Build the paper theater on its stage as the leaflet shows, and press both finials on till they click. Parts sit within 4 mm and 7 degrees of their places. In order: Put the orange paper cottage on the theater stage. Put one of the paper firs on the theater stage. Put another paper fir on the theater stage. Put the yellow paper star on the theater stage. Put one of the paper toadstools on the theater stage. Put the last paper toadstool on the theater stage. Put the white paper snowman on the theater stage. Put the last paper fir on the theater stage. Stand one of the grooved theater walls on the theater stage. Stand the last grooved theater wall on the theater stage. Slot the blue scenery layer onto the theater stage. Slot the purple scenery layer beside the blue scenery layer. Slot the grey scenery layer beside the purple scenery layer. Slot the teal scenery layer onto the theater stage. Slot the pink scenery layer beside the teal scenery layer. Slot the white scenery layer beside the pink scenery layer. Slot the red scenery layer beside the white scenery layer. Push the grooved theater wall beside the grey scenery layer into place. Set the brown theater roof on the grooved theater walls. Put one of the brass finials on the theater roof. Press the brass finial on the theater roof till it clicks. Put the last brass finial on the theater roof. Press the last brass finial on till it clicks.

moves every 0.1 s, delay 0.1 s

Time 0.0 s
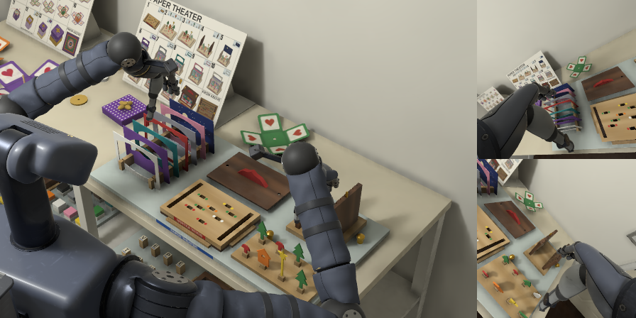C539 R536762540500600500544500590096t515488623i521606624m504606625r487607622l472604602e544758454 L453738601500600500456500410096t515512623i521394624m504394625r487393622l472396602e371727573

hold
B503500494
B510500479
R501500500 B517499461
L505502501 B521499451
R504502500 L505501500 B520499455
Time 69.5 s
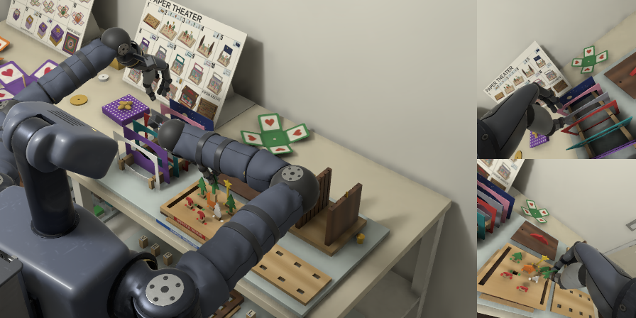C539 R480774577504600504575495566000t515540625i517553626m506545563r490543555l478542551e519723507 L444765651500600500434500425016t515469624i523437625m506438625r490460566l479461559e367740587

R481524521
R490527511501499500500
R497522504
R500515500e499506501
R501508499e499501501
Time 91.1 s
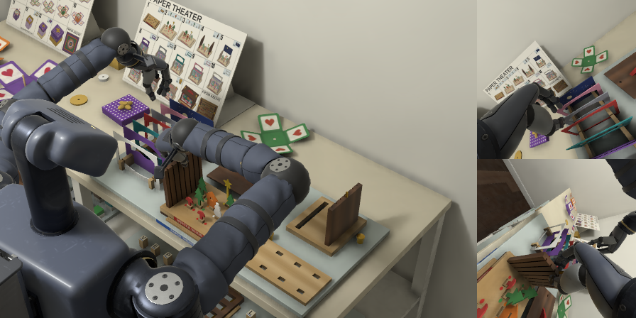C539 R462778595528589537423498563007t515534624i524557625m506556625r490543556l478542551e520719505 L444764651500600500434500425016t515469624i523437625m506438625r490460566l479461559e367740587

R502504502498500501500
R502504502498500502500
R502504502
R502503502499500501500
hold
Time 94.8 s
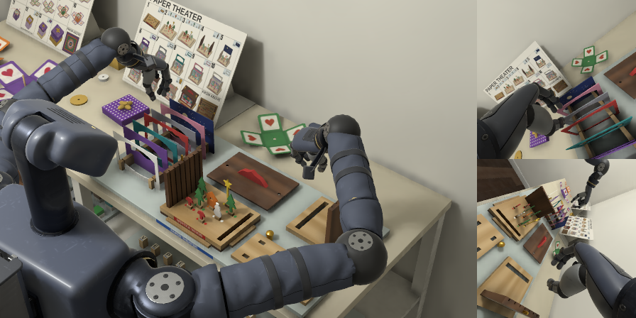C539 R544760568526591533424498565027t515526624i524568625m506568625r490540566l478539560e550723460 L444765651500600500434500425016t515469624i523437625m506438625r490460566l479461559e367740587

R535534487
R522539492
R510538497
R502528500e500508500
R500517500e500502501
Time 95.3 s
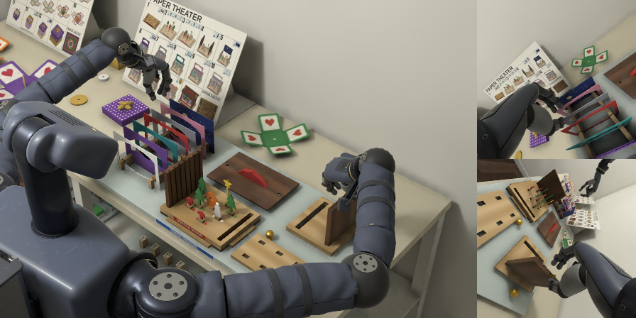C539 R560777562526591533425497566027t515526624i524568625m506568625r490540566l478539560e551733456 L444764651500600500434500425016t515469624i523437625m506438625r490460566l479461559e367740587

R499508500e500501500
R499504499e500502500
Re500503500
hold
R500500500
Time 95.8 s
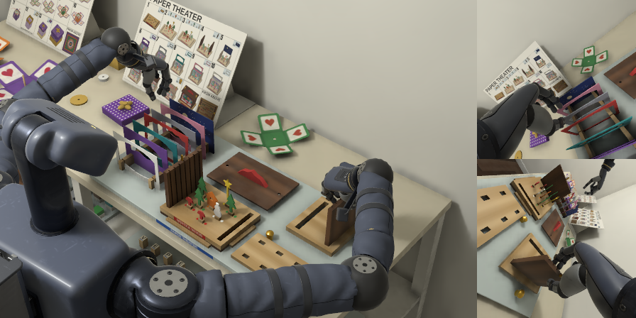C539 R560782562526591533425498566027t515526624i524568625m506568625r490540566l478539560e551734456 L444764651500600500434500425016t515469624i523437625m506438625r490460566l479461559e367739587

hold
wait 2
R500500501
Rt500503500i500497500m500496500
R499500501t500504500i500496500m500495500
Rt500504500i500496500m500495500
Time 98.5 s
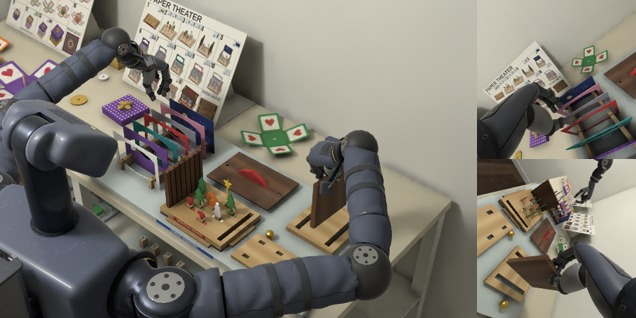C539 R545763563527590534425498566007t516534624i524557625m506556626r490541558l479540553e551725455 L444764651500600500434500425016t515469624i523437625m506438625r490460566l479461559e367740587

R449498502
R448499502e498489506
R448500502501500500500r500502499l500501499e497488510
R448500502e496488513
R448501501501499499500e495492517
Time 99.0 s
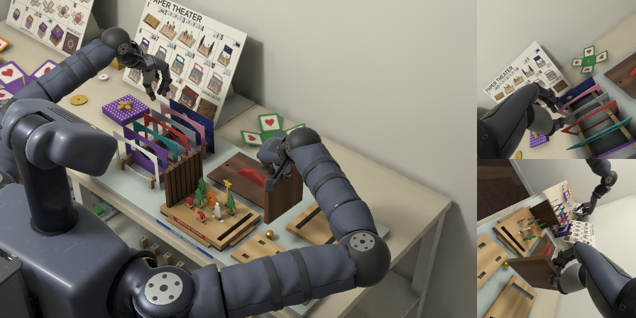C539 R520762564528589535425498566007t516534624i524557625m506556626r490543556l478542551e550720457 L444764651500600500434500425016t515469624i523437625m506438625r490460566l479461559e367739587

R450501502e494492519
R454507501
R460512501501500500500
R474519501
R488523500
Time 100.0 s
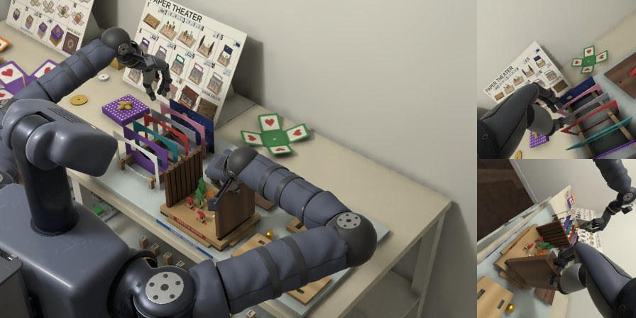C539 R494775565529588537424498565007t516534624i524557625m506556626r490543556l478542551e547722470 L444765651500600500434500425016t515469624i523437625m506438625r490460566l479461559e367739587

hold
hold
hold
R500500500t500512497m499492496
R499501500501497498500
R499502500502495497500
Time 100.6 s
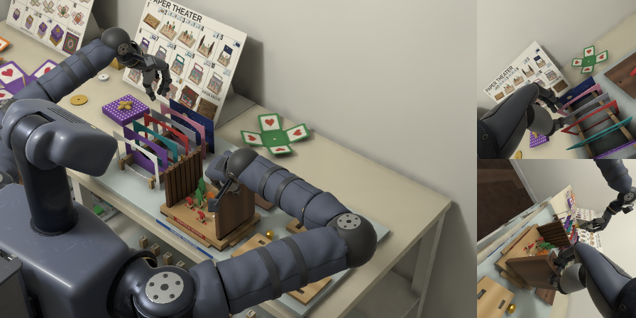C539 R494775565529588537424498565007t516534624i524557625m506555626r490543556l478542551e547722470 L444765651500600500434500425016t515469624i523437625m506438625r490460566l479461559e367739587

R499503499
R500504499501499500500
R500505500
R499504499
R498503498
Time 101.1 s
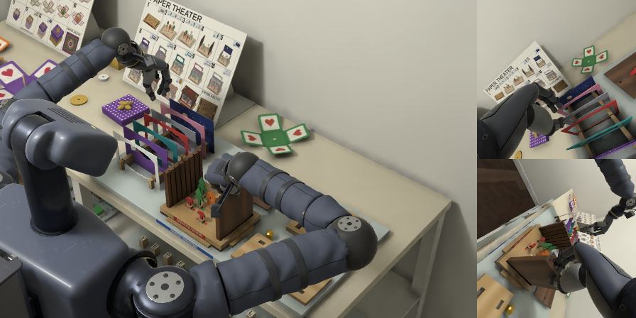C539 R493777565529587540421498561007t515533625i524556625m506555626r490543556l478542551e547724470 L444764651500600500434500425016t515469624i523437625m506438625r490460566l479461559e367739587

R500500500
hold
R500500500
hold
hold
hold
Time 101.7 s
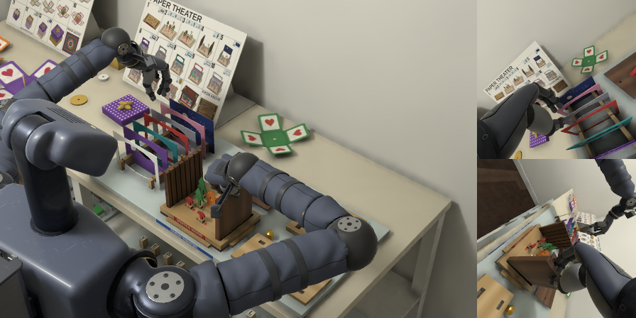C539 R493777565529587540421498561007t515533625i524556625m506555626r490543556l478542551e547724470 L444765651500600500434500425016t515469624i523437625m506438625r490460566l479461559e367739587

hold
R500498500
R500495500
R499493500501501497500
R498493499502502494500
R497496499502502496500
hold
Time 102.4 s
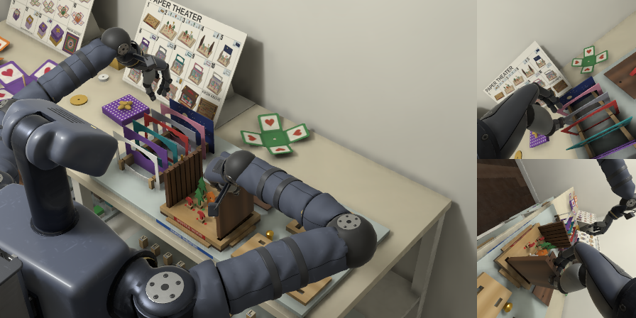C539 R493775565534585541422501563007t515533625i524556625m506555626r490543556l478542551e547722471 L444765651500600500434500425016t515469624i523437625m506438625r490460566l479461559e367739587

R500501500
hold
hold
R500500500
hold
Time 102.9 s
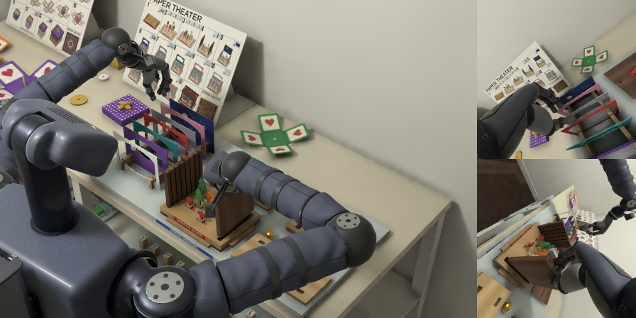C539 R493775565534584541423501563007t515533625i524556625m506555626r490543556l478542551e547723471 L444764651500600500434500425016t515469624i523437625m506438625r490460566l479461559e367739587

hold
R500500499
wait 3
R500500499
R500500497
R500502497
R500504498
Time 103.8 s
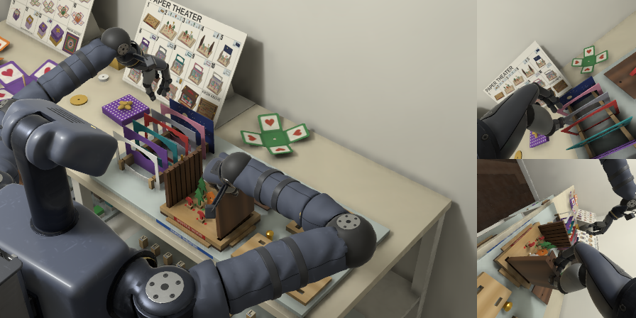C539 R493775565534584541423501563007t515533625i524556625m506555626r490543556l478542551e547723470 L444765651500600500434500425016t515469624i523437625m506438625r490460566l479461559e367739587

R500505499t501513496m500492495
R499505499
R498504499
R499504500499500501500
R501504502498500501500
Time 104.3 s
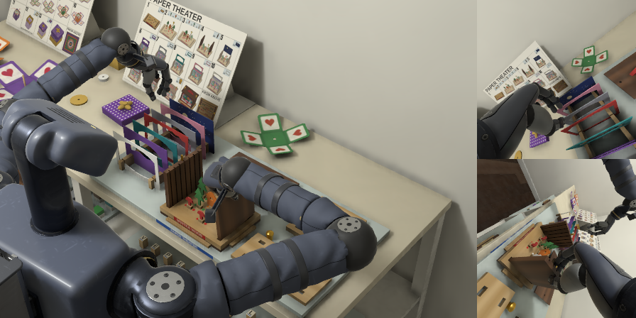C539 R493778564534584541423501563007t515533625i524556625m506555625r490543556l478542551e547725470 L444765651500600500434500425016t515469624i523437625m506438625r490460566l479461559e367739587

R502503503497500501500
R503503503497500502500
R503504503498500502500
R500500500500500500500
R500500499501500499500
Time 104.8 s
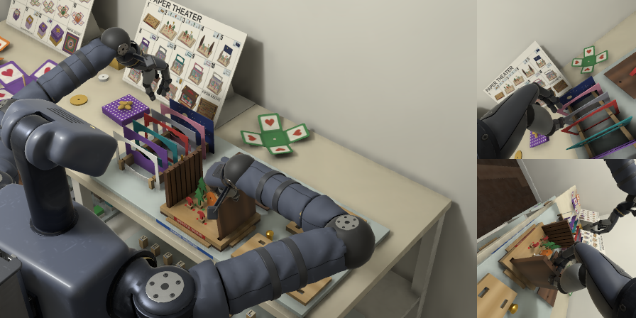C539 R493779565532587538422501563007t515533625i524556625m506555624r490543556l478542551e546724472 L444764651500600500434500425016t515469624i523437625m506438625r490460566l479461559e367739587

hold
hold
R500500499
hold
hold
R500494499
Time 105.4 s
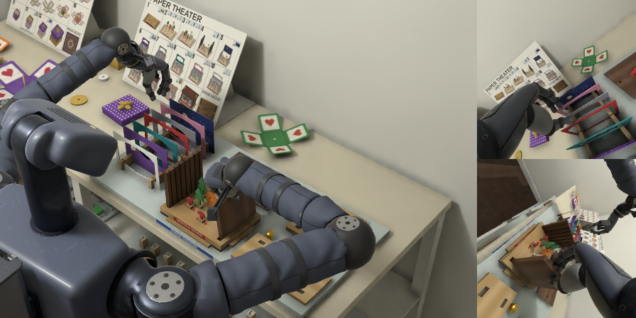C539 R493779565533586539422501563007t515533625i524556625m506555624r490543556l478542551e547725471 L444765651500600500434500425016t515469624i523437625m506438625r490460566l479461559e367739587

R500485499
R500485501499500502500
R500492503496500504500
R500497503496500504500
hold
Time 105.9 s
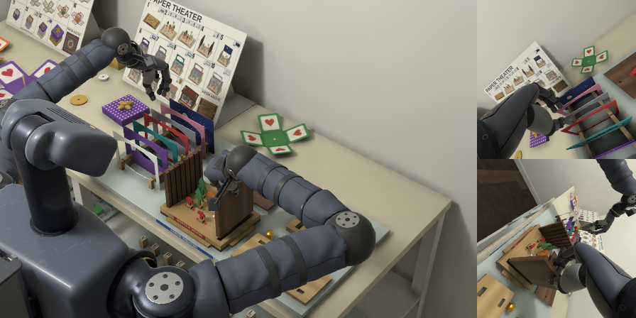C539 R493775565529589535422501563007t516533625i524556625m506555625r490543556l478542551e546722471 L444764651500600500434500425016t515469624i523437625m506438625r490460566l479461559e367739587

R500501500
hold
hold
R500500500
hold
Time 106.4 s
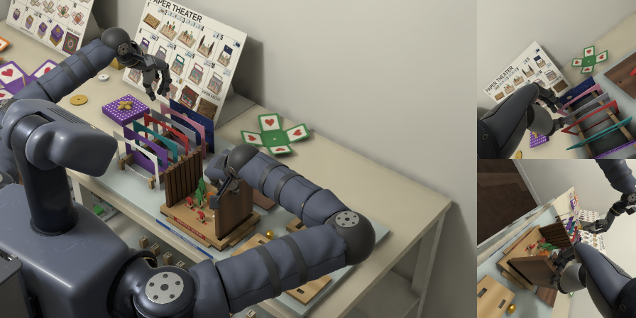C539 R493775566528589535422500563007t516533625i524556625m506555625r490543556l478542551e546722472 L444765651500600500434500425016t515469624i523437625m506438625r490460566l479461559e367739587

Rm499493497
R500500499
hold
hold
R501500499500499499500
R502501498
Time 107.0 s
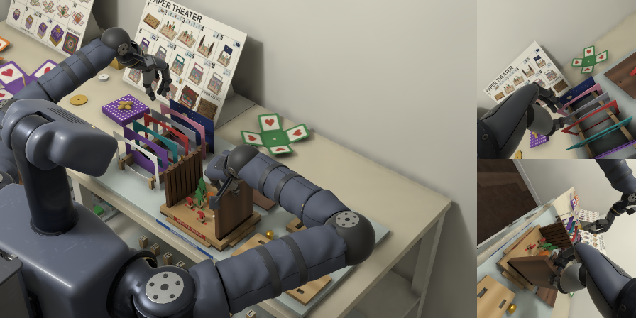C539 R493775565529589535422500563007t516533625i524556625m506555625r490543556l478542551e546722471 L444765651500600500434500425016t515469624i523437625m506438625r490460566l479461559e367739587

R502502498
R501504499
R500505499
R499504499
R499502498
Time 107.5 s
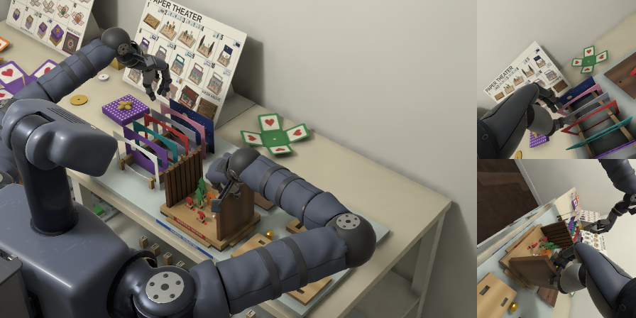C539 R494777565529589535422501562007t515533625i524556625m506555625r490543556l478542551e547723471 L444765651500600500434500425016t515469624i523437625m506438625r490460566l479461559e367739587

R499503499
R500505501499500500500
R500500500500500500500
R500500498
hold
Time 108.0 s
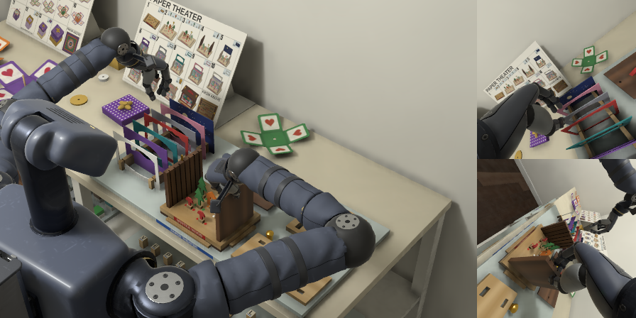C539 R494777565529589535422501562007t515533625i524556625m506555625r490543556l478542551e547723471 L444764651500600500434500425016t515469624i523437625m506438625r490460566l479461559e367739587

hold
hold
hold
R500498499
R499496499
R498493501502500498500
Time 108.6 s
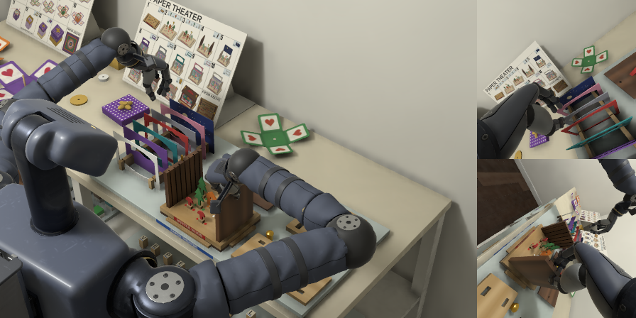C539 R494777564529589535422501562007t515533625i524556625m506555625r490543556l478542551e547723471 L444765651500600500434500425016t515469624i523437625m506438625r490460566l479461559e367739587

R497492503504500496500
hold
R499499501
hold
R501501500
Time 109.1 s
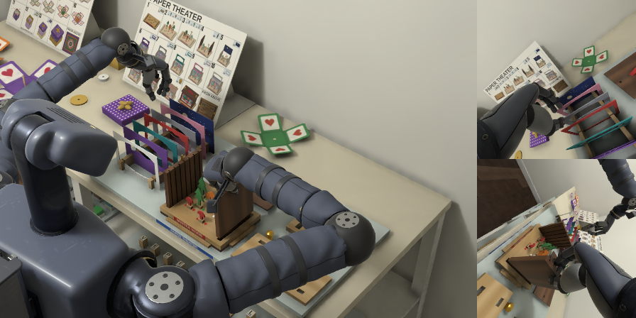C539 R493775565532587538422502562007t515533625i524556625m506555625r490543556l478542551e546723471 L444765651500600500434500425016t515469624i523437625m506438625r490460566l479461559e367739587

hold
R500501500
hold
hold
hold
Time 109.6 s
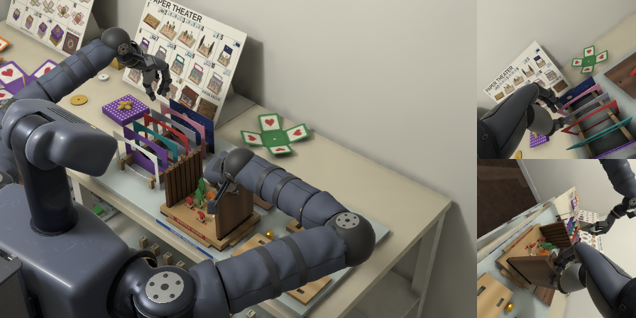C539 R493776565532587538422501562007t515533625i524556625m506555625r490543556l478542551e546723471 L444765651500600500434500425016t515469624i523437625m506438625r490460566l479461559e367739587

hold
R501500499
R501502499
R500504499
R500505499
R499504499
R499503498
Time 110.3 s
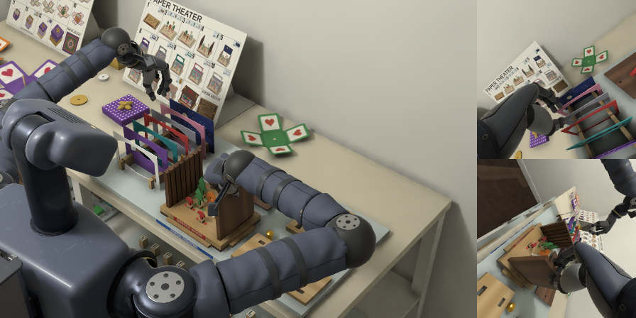C539 R493777565532587538422501562007t515533625i524556625m506555625r490543556l478542551e547724471 L444765651500600500434500425016t515469624i523437625m506438625r490460566l479461559e367739587

R499503499
R501504501499500500500
R502504502498500501500
R502504502498500501500
R501504502498500501500
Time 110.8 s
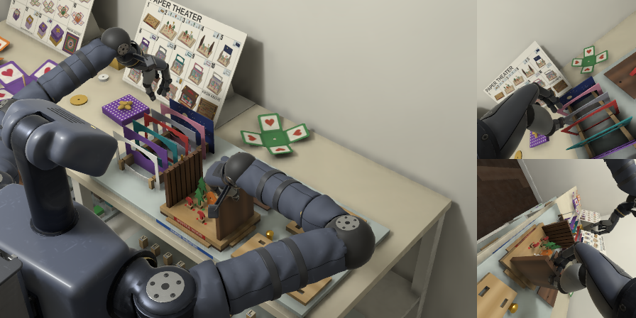C539 R494779565531588536422502563007t515533625i524556625m506555625r490543556l478542551e546725472 L444765651500600500434500425016t515469624i523437625m506438625r490460566l479461559e367739587

R501503502499500501500
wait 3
R500501500t500507498i499497499m500496499
Rt500501500i500499500m500499500
Rt500499500i500501500m500501500
Rt500498500i500503500m500503500
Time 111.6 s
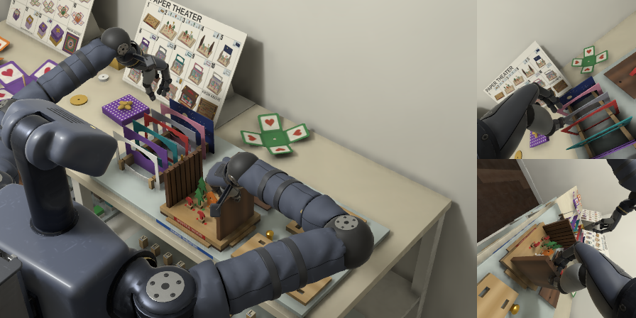C539 R494781566530589535422502562010t515532625i524557626m506556626r490543556l478542551e546725472 L444764651500600500434500425016t515469624i523437625m506438625r490460566l479461559e367739587

Rt500497500i500504500m500504500
R500501500t500494500i500508500m500509500r500499502l500499501
Rt500494500i500509500m500510500r500498504l500498504
Rr500497505l501497504
Rr500499506l501499505
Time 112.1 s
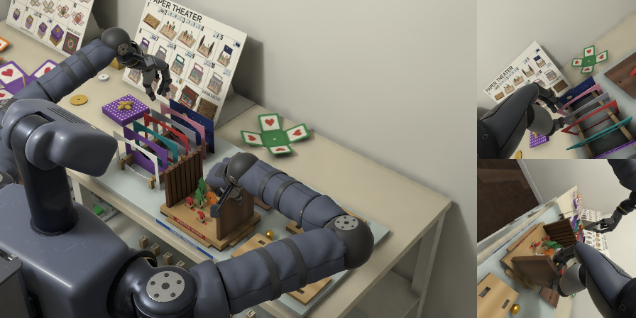C539 R494781566530589535422502562025t515526625i524566626m506566625r490542559l478540553e546726472 L444765651500600500434500425016t515469624i523437625m506438625r490460566l479461559e367739587

R500499499 L501500500
R500493499r500501503l500500503 L507499503
R501485499499500501500r500500502 L515499506501500499500
R506473496498501502500r500500502l500500502 L527503512503500498500
R511465493496501503500e502480489 L536509516504500497500
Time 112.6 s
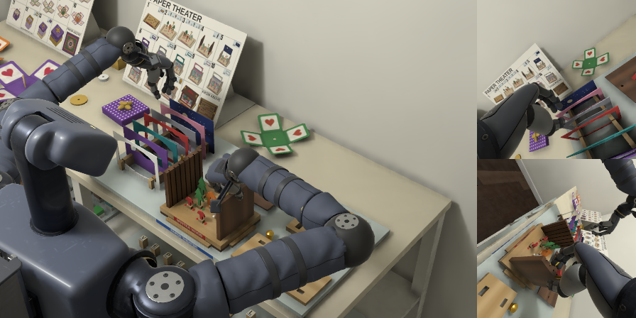C539 R495775565529589534422502563028t515525625i524568626m506568625r490541565l478539559e547723471 L450765654502600502434502425016t515469624i523437625m506438625r490460566l479461559e374739587

R519466487493501506500r500499501 L536518516503500497500
R526473481491501509500r500499501 L530527513503500498500
R532483477489502510500 L518534508
R534491476488502511500 L508535503
R534499476488502511500 L502526502
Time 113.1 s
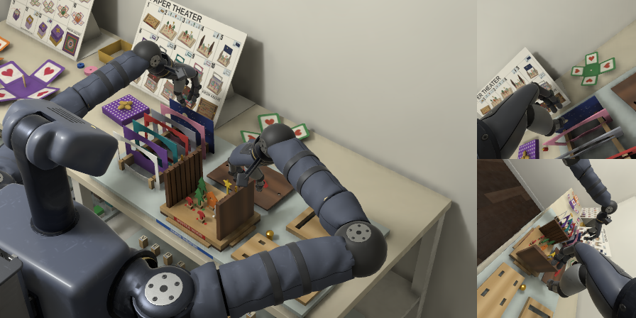C539 R509762554515597517424500565028t515525625i524568626m506568625r490540566l478539559e550720459 L464779660504600505434507425016t515469624i523437625m506438625r490460566l479461559e387744586

R533504477488502511500e504506483 L500516501
R529509480489502509500 L499508500
R522512485492501506500 L499504499
R512513491495501504500 L500501500
R505511496
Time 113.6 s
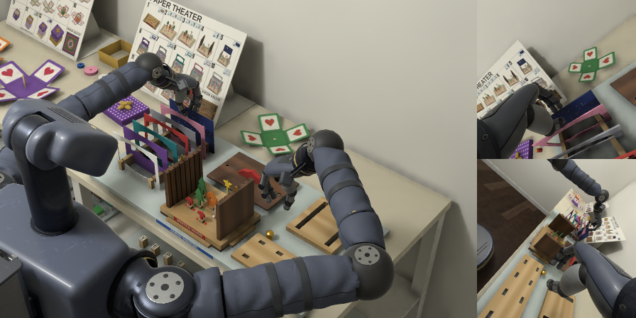C539 R521767545501600501425500567028t515525625i524568626m506568625r490540566l478539559e551723453 L464784660505600506434507425016t515469624i523437625m506438625r490460566l479461559e387746586

R501506499
R500502500
hold
hold
L501500500500500499500
L502500500t500495500i500503500m500504500
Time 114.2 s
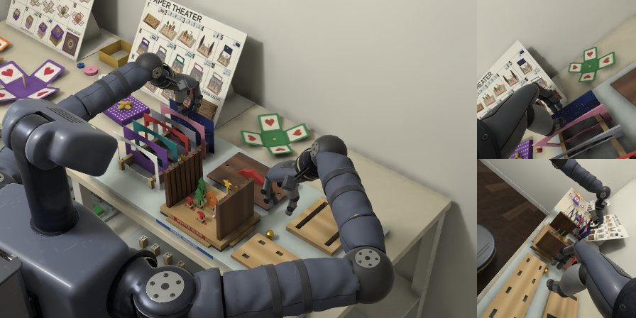C539 R522769544500600500426500567028t515525625i524568626m506568625r490540566l478539559e552725452 L464784661505600506434507425016t515469624i523437625m506438625r490460566l479461559e387746586

Li500504500m500505500
Lt500495500i500504500m500505500
L500499500t500495500i500504500m500505500
Lt500495500i500504500m500505500
Lt500495500i500504500m500506500
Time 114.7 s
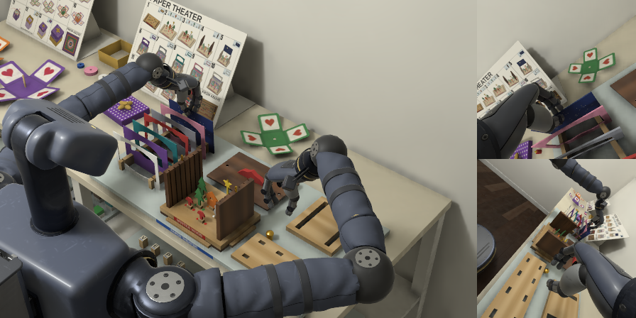C539 R522769544500600500426500567028t515525625i524568626m506568625r490540566l478539559e552725452 L464784661506600506434508425002t515462625i523443625m506445626r490460566l479461559e388746586

Lt500495500i500504500m500501499
Lt500499500i500505500
L500500500t500495498i500501499m500504498
L500499500t501490496i499503498m500508497r500500498l500499499
L500497500t501484494i498505497m500510496r500500497l501500497
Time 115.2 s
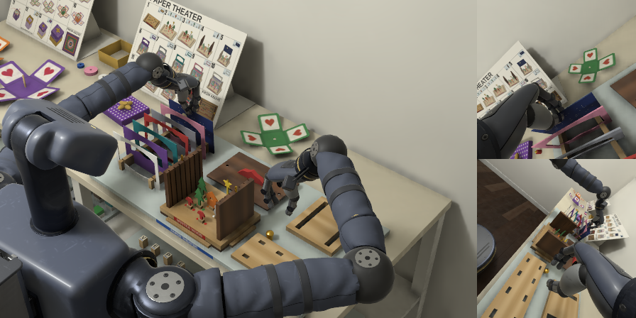C539 R522769544500600500426500567028t515525625i524568626m506568625r490540566l478539559e552725452 L464784661505600506434508425000t515460625i524446625m506447626r490460566l479461559e388746586

L499490500t501483494i498506498r500500497l501500497
L499482500i499506498r500500497l501499497
L500469499r500500497l501500497
L501457498r500500497l500500498
L502450494r500500497l500500498e501475503
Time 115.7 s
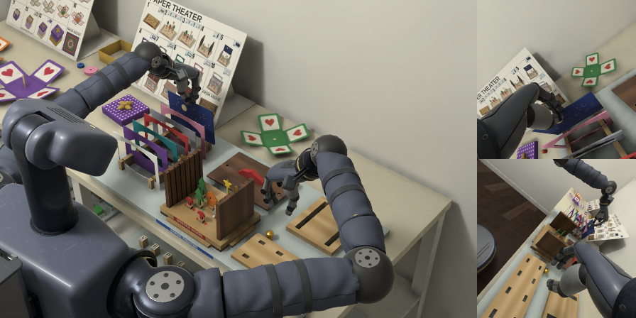C539 R522769544500600500426500567028t515525625i524568626m506568625r490540566l478539559e552725452 L464773661506600506434508425000t516459625i524446625m507447626r490460561l479461555e388743586

L503450489e500476502
L505453481r500499497l500499498e498478502
L509458473
L511465466
L513472461t501484494r499499499l500499499
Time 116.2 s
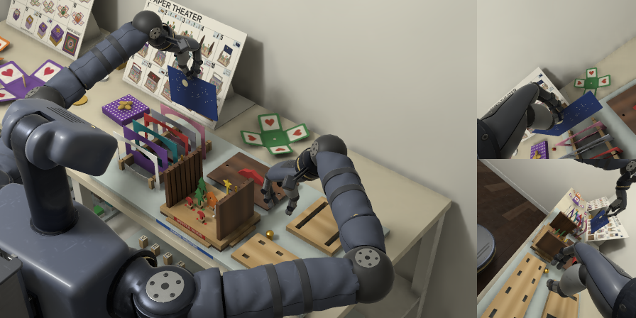C539 R522769544500600500426500567028t515525625i524568626m506568625r490540566l478539559e552725452 L467748651506600506434508425000t516459625i524446625m507447626r490459558l479460552e387731587

L515479457
L515484454
L516489452r500499499
L516492452
L516494452
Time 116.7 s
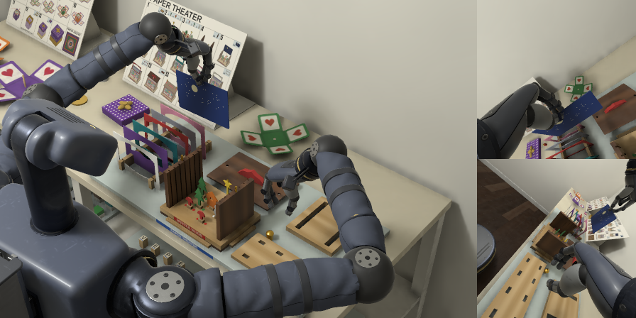C539 R522769544500600500426500567028t515525625i524568626m506568625r490540566l478539559e552725452 L477739624506600506434509425000t516459625i524446625m507447626r490458556l478459551e387729587

L517495451e511496499
Re500499499 L517496451e511494498
L516498452
L514502457
L512505464
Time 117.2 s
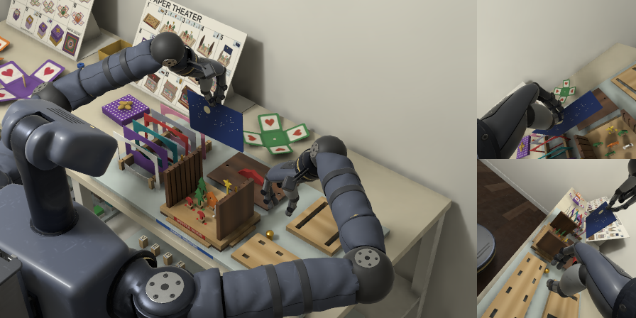C539 R522769544500600500426500567028t515525625i524568626m506568625r490540566l478539559e552725452 L485737600506600506434508425000t516459625i524446625m507447626r490458556l478459551e393728586

L507514476
L504519488
L501518497500501500500t502483494r500499499l500499500
L500514500
L500507500
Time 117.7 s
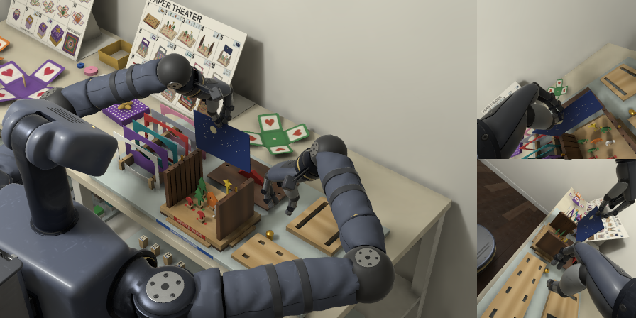C539 R522769544500600500426500567028t515525625i524568626m506568625r490540566l478539559e552724452 L488746591506600506433508426000t516459625i524446625m507447626r490457556l478458551e396732586

L500503500
L500501500
L500501500
hold
hold
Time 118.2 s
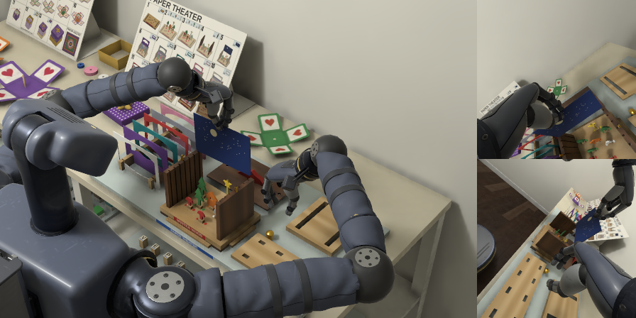C539 R522769544500600500426500567028t515525625i524568626m506568625r490540566l478539559e552724452 L488747591506600506433508426000t516459625i524446625m507447626r490457556l478458551e396733586

hold
L499501501500503500500
L498503502500506500500
L498507502
L499510501
L501509499500500501500
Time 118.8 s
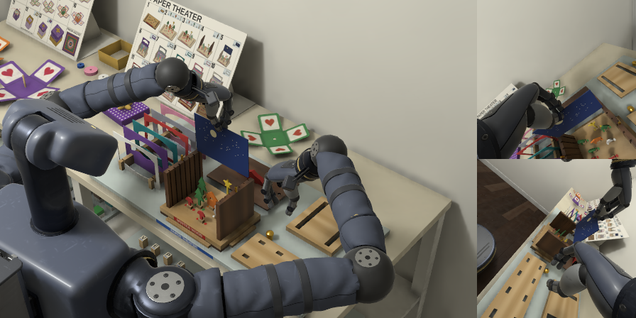C539 R522769544500600500426500567028t515525625i524568626m506568625r490540566l478539559e552724452 L487749592506600506429508430000t516459625i524446625m507447626r490457556l478458551e394735586

L503505499500500502500
L502502499
hold
hold
hold
